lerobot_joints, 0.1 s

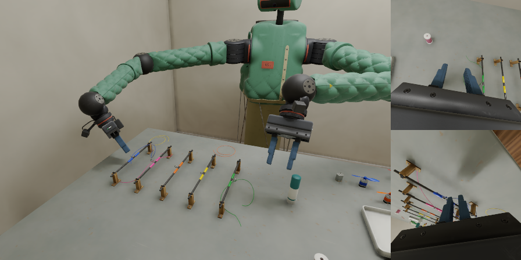R joints 84 65 -90 71 119 -81 -129, 842 -592 860, 0 50 -86, -75 -57 -33, 13. L joints 86 23 -85 86 58 -67 -130, 978 -52 960, 58 -19 -79, -31 -95 0, 40. Torso joints 582. Camera 1506 -152 1304, -87 -21 -44, -22 97 -2
{"right_j1.pos": 83.7, "right_j2.pos": 64.7, "right_j3.pos": -89.5, "right_j4.pos": 71.5, "right_j5.pos": 119.3, "right_j6.pos": -80.9, "right_j7.pos": -128.6, "right_grip.pos": 12, "left_j1.pos": 86.5, "left_j2.pos": 22.7, "left_j3.pos": -84.7, "left_j4.pos": 85.6, "left_j5.pos": 58.0, "left_j6.pos": -66.8, "left_j7.pos": -130.4, "left_grip.pos": 36, "t1.pos": 582.2}

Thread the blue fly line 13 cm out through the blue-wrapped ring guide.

{"right_j1.pos": 83.8, "right_j2.pos": 65.5, "right_j3.pos": -88.9, "right_j4.pos": 73.8, "right_j5.pos": 116.4, "right_j6.pos": -81.5, "right_j7.pos": -135.1, "right_grip.pos": 12, "left_j1.pos": 86.5, "left_j2.pos": 22.7, "left_j3.pos": -84.7, "left_j4.pos": 85.6, "left_j5.pos": 58.0, "left_j6.pos": -66.8, "left_j7.pos": -130.4, "left_grip.pos": 36, "t1.pos": 582.2}
